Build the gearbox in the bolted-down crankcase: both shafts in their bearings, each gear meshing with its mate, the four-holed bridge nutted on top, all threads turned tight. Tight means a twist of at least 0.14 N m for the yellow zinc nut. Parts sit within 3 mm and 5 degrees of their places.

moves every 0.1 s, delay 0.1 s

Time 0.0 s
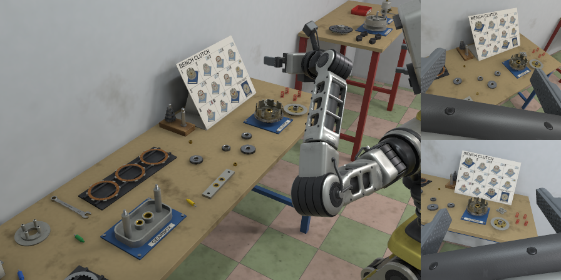C533 R667651617411507545539462584110e754697556 L550613522469529590595511529110e552642418

hold
R500497500 L500497500
R500490500e500491501 L500490500e500490500
R500482500e500482500 L500482500e500482500
R500477500e500477500 L500477500e501477500
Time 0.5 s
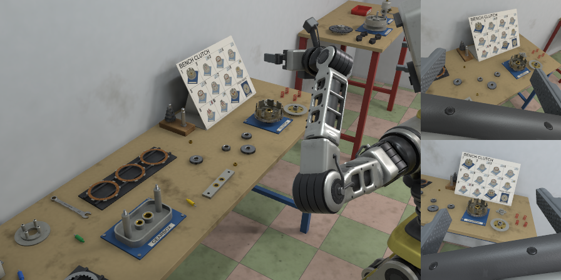C533 R667646617411507545539462584110e754693557 L550609522469529590595511529110e553637418

R500477500e500477501 L500477500e501476500
R500479500e500479500 L500479500e500479500
R500485500e500483497 L500485500e497485501
R500493500e500492497 L500493500
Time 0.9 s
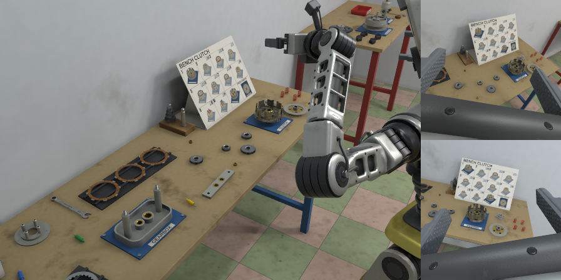C533 R667638617411507545539462584110e754685557 L550600522469529590595511529110e553630417

R500499500
hold
hold
hold
hold
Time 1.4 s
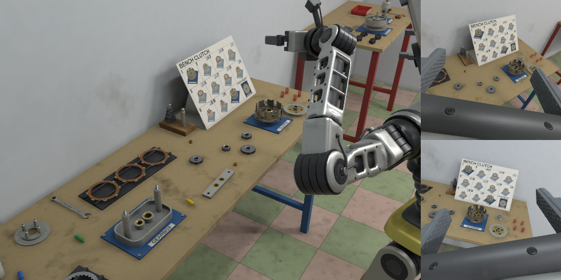C533 R667637617411507545539462584110e754683556 L550600522469529590595511529110e552628418

R500499501
R501499503501501500500
R501498506503502501500
R502497508505503501500
R503495511506505501500
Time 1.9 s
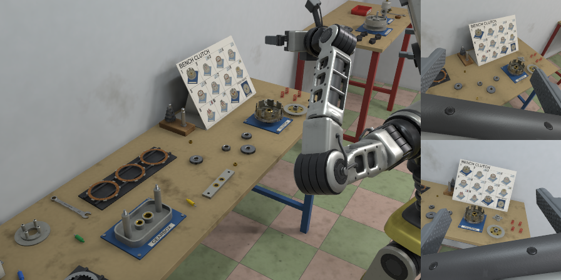C533 R668636618412505547541460582110e754683556 L550599522469529590595511529110e552628418

R504494514507506501500e496504503
R505494516509506501500e494506504
R506492518511507501500e495506504
R507491520512509501500e495505505
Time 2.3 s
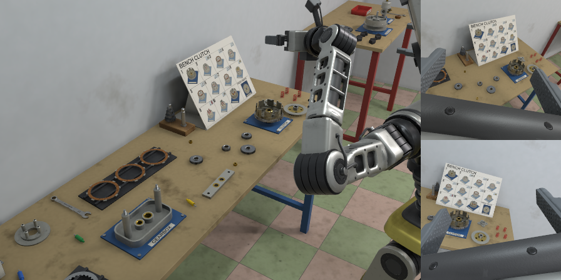C533 R670634625416497555549451572110e752685558 L550600522469529590595511529110e552628418

R507489521514510501500e495505506
R508488521515510500500e494506506
R508487520517511499500e493506506
R509486519518512499500e492507506
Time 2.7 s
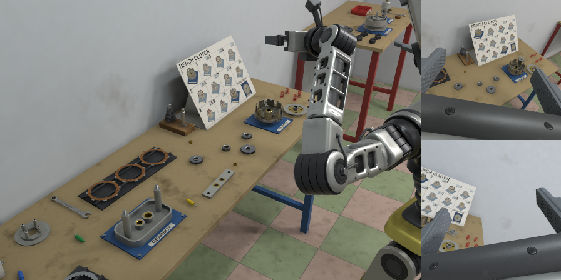C533 R673629634425484565558437552110e749687561 L550599522469529590595511529110e552628418

R508485518520512499500e492508507
R507485516521512498500e491507508
R505484513522512496500
R503483509524513495500
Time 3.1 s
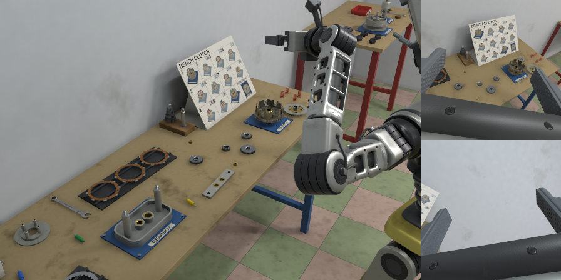C533 R676622641437465569563424519110e746690564 L550599522469529590595511529110e552628418

R500483506526513494500
R496483502527513493500e488506511
R491484498528513492500e489505512
R486486492529512490500
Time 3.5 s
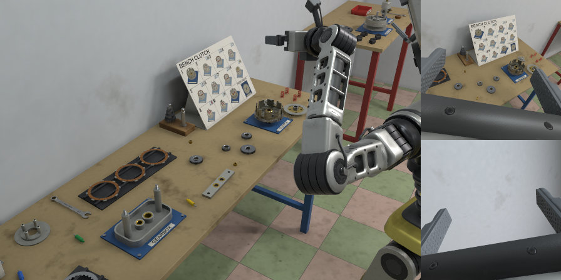C533 R675615643446444563554420475110e740693569 L550599522469529590595511529110e552628418

R481488488530511489500
R475491484531511488500
R469496480532511486500e485503513
R464500476533509485500e485502513
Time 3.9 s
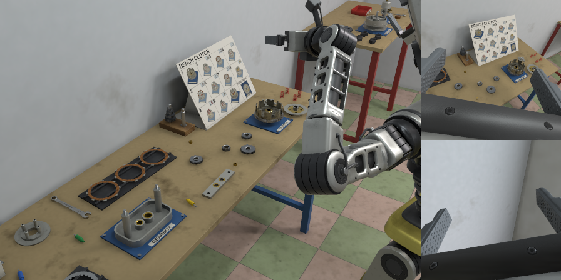C533 R666610638444429542532434432110e734695575 L550599522469529590595511529110e552628418

R459506473534508484500e485501513
R455513471535507483500e486500513
R452520470535506481500e486499514
R450527470535505480500e486497514
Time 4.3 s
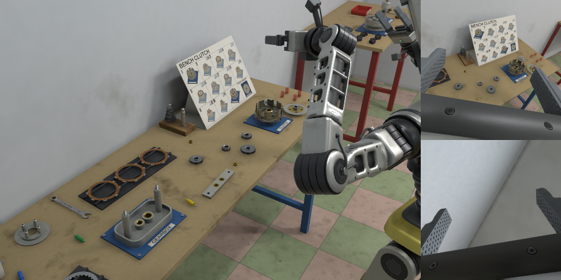C533 R647614625429431512511472404110e727696581 L550600522469529590595511529110e552628418

R450535471536504479500e486496514
R451543474536502478500e486495514
R453549477536501477500e486495514
R458555481536500477500e486494514
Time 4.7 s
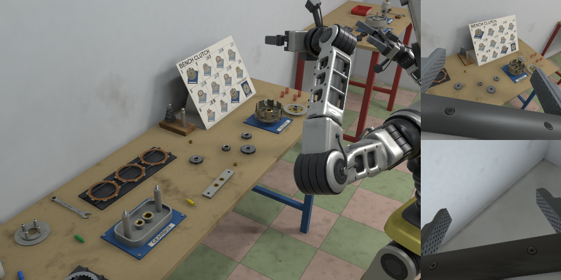C533 R625630613411458484505524403110e720694587 L550599522469529590595511529110e552628418

R463559486535500476500e487493513
R469562492534499475500e487492513
R476563499533498475500e487491513
R484563505532498474500e488491512
